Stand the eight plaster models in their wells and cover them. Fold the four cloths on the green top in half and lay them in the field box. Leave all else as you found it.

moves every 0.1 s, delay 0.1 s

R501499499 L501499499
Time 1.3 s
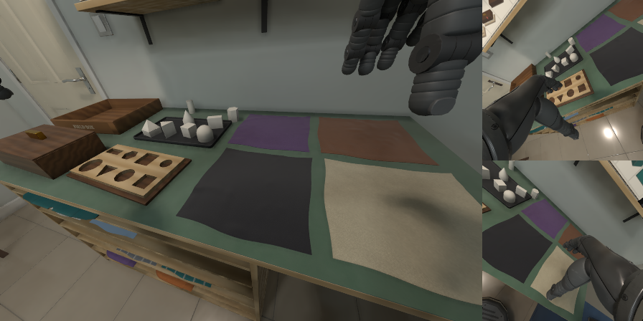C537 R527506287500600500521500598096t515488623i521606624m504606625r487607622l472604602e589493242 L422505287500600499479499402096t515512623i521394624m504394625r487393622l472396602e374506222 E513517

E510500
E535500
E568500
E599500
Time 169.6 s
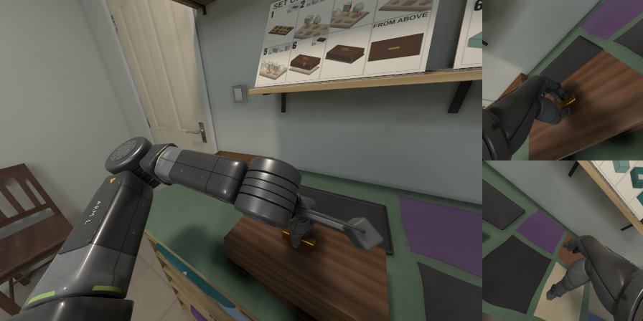C525 R615535256500600500556500583096t515488623i521606624m504606625r487607622l472604602e618533175 L523578313499600504440502420011t515466624i525440625m506440626r490457556l478459551e439533330 E534517

L498497500499501499500t501482494m500509496
L499497500498501499500
Lt501483494m501508497
L499497500499500500500
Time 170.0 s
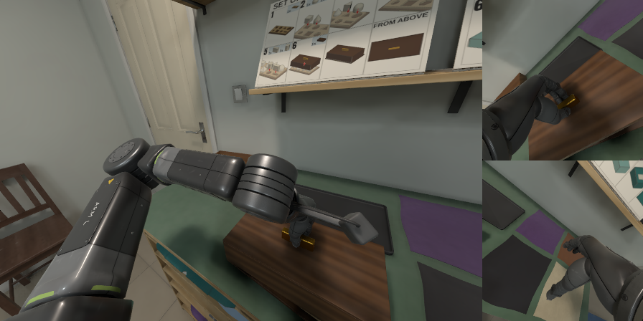C525 R615535256500600500556500583096t515488623i521606624m504606625r487607622l472604602e618533175 L523578313500600501439501421011t515466624i524440625m506441626r490457556l478459551e438534330 E534517

hold
L499497499499500499500m499509496
Lt500484494
hold
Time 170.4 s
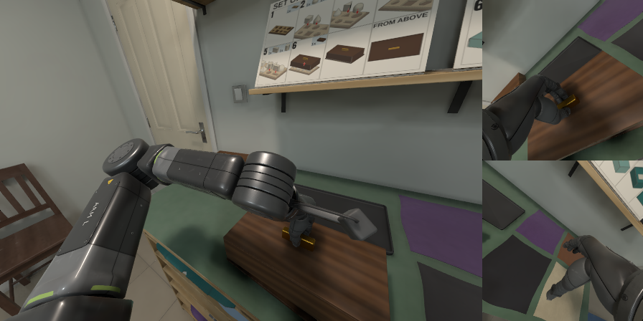C525 R615535256500600500556500583096t515488623i521606624m504606625r487607622l472604602e618533175 L523577313500600500439500421011t515466624i524440625m505441626r490457556l478459551e437534330 E534517

hold
hold
hold
L498498500
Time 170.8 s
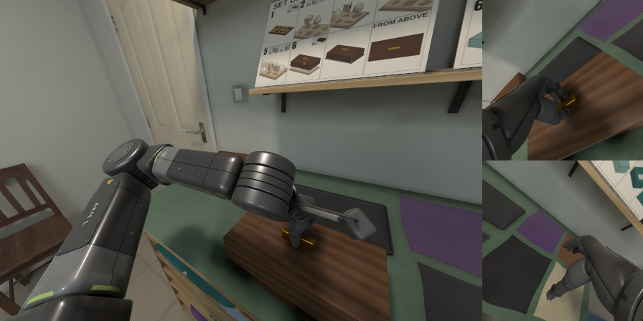C525 R615535256500600500556500583096t515488623i521606624m504606625r487607622l472604602e618533175 L523577313501600500439500421011t515466624i524440625m505441626r490457556l478459551e437534330 E534517

hold
hold
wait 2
L499498499500501500500
hold
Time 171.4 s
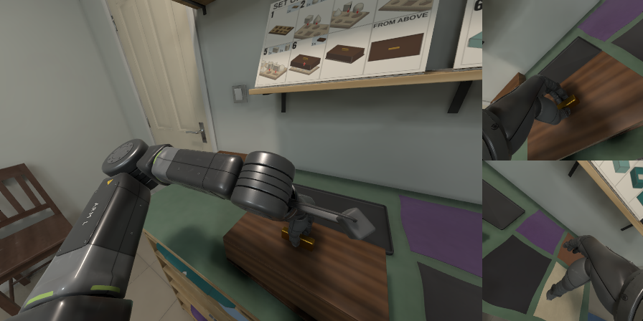C525 R615535256500600500556500583096t515488623i521606624m504606625r487607622l472604602e618533175 L523577313500600500438500421011t515466624i524440625m505441626r490457556l478459551e437534330 E534517

L499499499
L500499499501500499500
L500499499501501499500
L499498499501501500500
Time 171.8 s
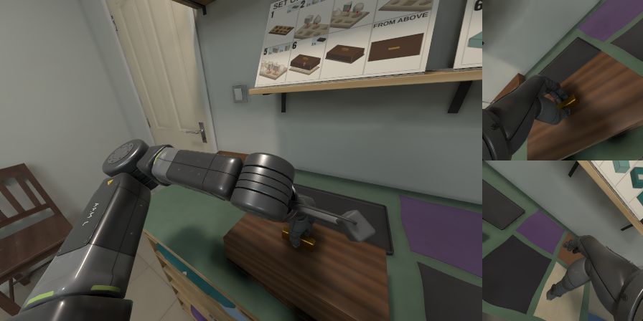C525 R615535256500600500556500583096t515488623i521606624m504606625r487607622l472604602e618533175 L523578313501600501438501422011t515467624i524440625m505441626r490457556l478459551e437534330 E534517

L499498500501501500500
hold
L499499499501501499500
L499499499
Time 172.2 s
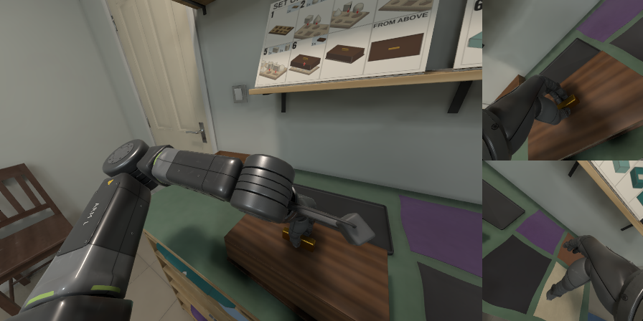C525 R615535256500600500556500583096t515488623i521606624m504606625r487607622l472604602e618533175 L523578313501600502437503423011t515467624i524440625m505441626r490457556l478459551e437534330 E534517

hold
L499498500501500500500
hold
L499498499
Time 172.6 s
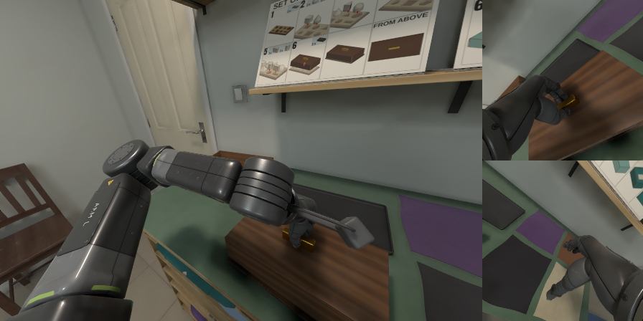C525 R615535256500600500556500583096t515488623i521606624m504606625r487607622l472604602e618533175 L523578313502600503436504423011t515467624i524440625m505441626r490457556l478459551e437534330 E534517

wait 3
L499498500
L499498501
hold
L498498501
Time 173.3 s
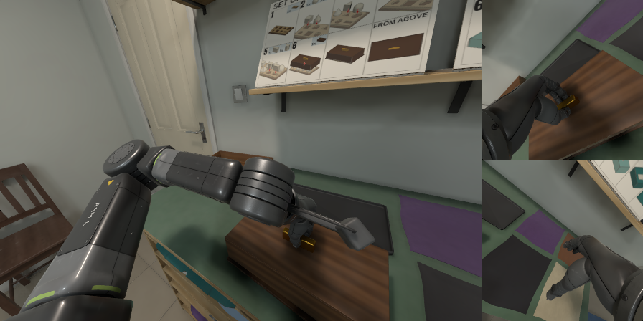C525 R615535256500600500556500583096t515488623i521606624m504606625r487607622l472604602e618533175 L523578313502600503436504423011t515467624i524440625m505441626r490457556l478459551e437534330 E534517

hold
L499499500
L499500499
L499500499
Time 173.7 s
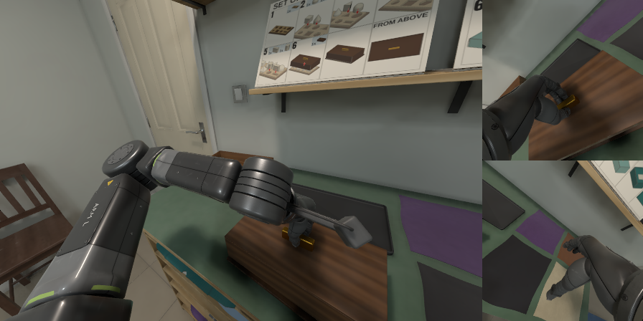C525 R615535256500600500556500583096t515488623i521606624m504606625r487607622l472604602e618533175 L523578313502600503436504423011t515467624i524440625m505441626r490457556l478459551e437535331 E534517

L499501499
L499501499
L499501500
L499501500
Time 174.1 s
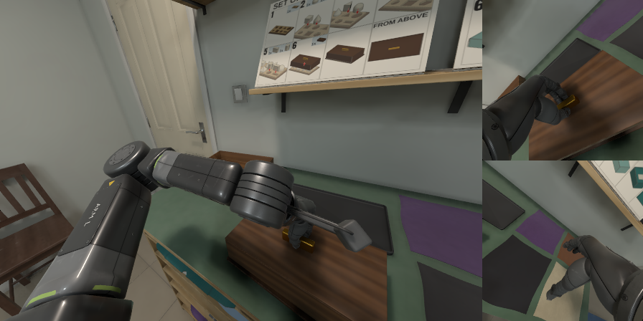C525 R615535256500600500556500583096t515488623i521606624m504606625r487607622l472604602e618533175 L523579313502600503436504423011t515467624i524440625m505441626r490457556l478459551e437535331 E534517

L498501500
L498500499
L499500499
L499501499
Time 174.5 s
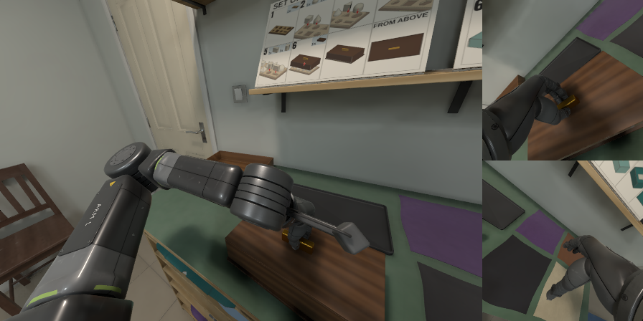C525 R615535256500600500556500583096t515488623i521606624m504606625r487607622l472604602e618533175 L523581313502600503436504423011t515467624i524440625m505441626r490457556l478459551e437536331 E534517

L499501499
L499501500
L499502500
L499503500
L499498500
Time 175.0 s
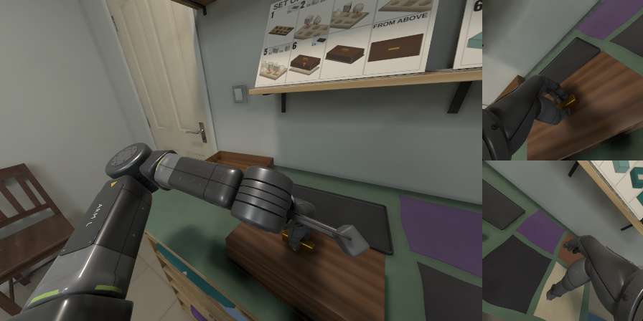C525 R615535257500600500556500583096t515488623i521606624m504606625r487607622l472604602e618533175 L523581314502600504436504423011t515467624i524440625m505441625r490457556l478459551e437537331 E534517

Lm500507497
hold
hold
hold
hold
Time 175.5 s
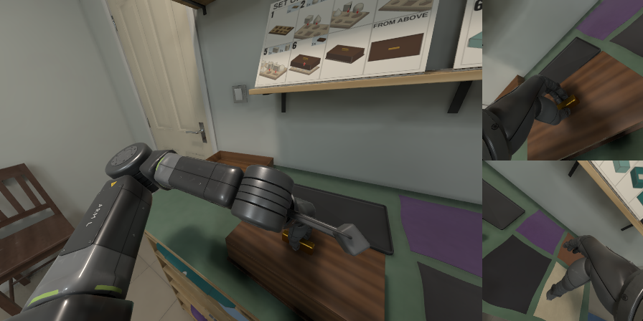C525 R615535257500600500556500583096t515488623i521606624m504606625r487607622l472604602e618533175 L523581313501600504436504423011t515467624i524440625m505441625r490457556l478459551e437536331 E534517

L498500499t500490497i499505499m500505498
Lt500498500i500501500m500501500
Lt500501500i500499500m500499500
Lt500502500i500499500m500499500
Lt500502500i500498500m500498500
Lt500503500i500498500m500498500
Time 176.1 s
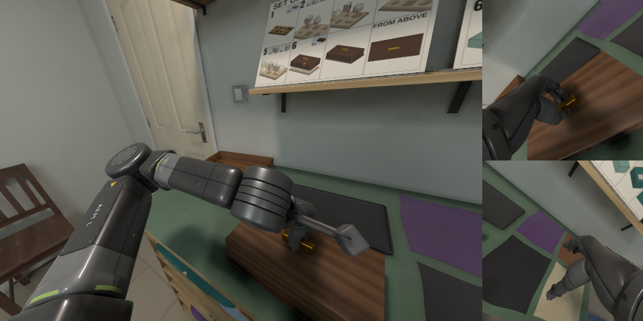C525 R615535256500600500556500583096t515488623i521606624m504606625r487607622l472604602e618533175 L523581313502600504436504423015t515469624i524438625m505439626r490457556l478459551e437536331 E534517

Lt500507500i500492500m500491500r500502502l500501502
Lt500512500i500487500m500487499r500503504l500501503
Li500489500m501488499r500502506l501503504
Ll501501505
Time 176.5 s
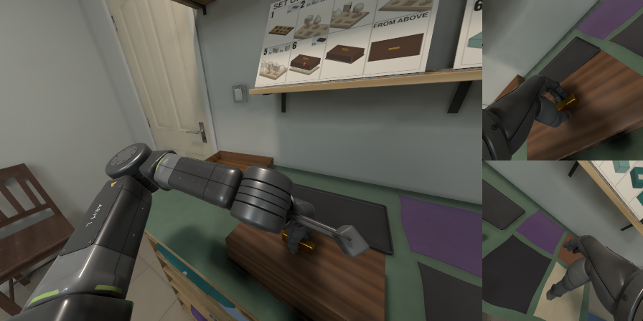C525 R615535256500600500556500583096t515488623i521606624m504606625r487607622l472604602e618533175 L523581313501600503436504423034t515477624i524429625m505429625r490459559l478460553e437536331 E534517

Lr500500503
Lr500500502l501500503
Lr500500502
Lr500500502l500500502
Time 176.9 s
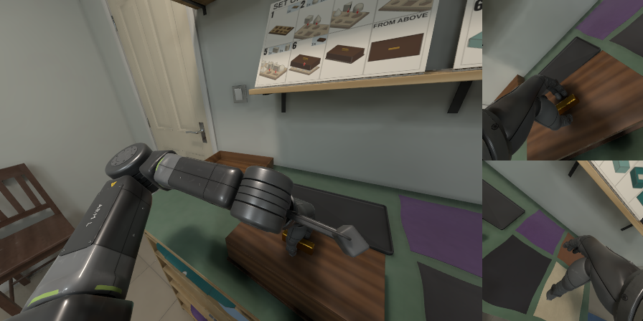C525 R615535256500600500556500583096t515488623i521606624m504606625r487607622l472604602e618533175 L523581313502600503436504423042t515482624i524425625m506424625r490460564l479461558e437536331 E534517

Lr500500502l500500502
Lr500500502
L499497500
L499493500
L499488499
L499485499
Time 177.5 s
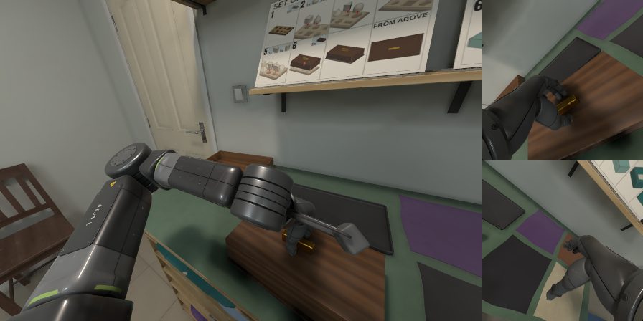C525 R615535256500600500556500583096t515488623i521606624m504606625r487607622l472604602e618533175 L523580313502600503436504423042t515482624i524425625m506424625r490460566l478461560e437535331 E534517

L499482500
L499480500500501500500
L500480501
L501480503499503500500
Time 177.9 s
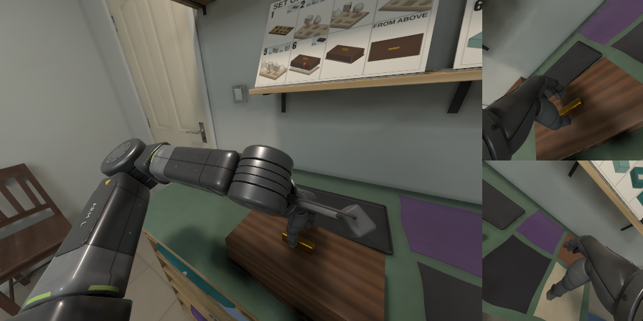C525 R615535256500600500556500583096t515488623i521606624m504606625r487607622l472604602e618533175 L523572313501600503436504424042t515482624i524425625m506424625r490460566l478461560e437532330 E534517

L501481504498504501500
L501481505498504501500
L502483505499505500500
L502487505499505500500
